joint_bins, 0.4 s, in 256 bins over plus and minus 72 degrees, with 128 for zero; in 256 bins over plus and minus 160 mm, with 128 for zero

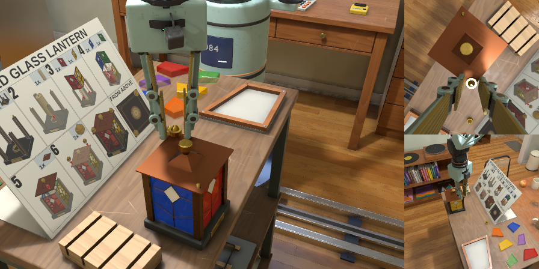R joints -15 40 92 0 48 -13, 838 209 1037, 0 0 -100, 46 -89 0, 33. Torso joints 164. Camera 1380 516 1472, -73 -34 -60, -41 91 -1

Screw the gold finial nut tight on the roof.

128 128 128 128 128 64 48 128
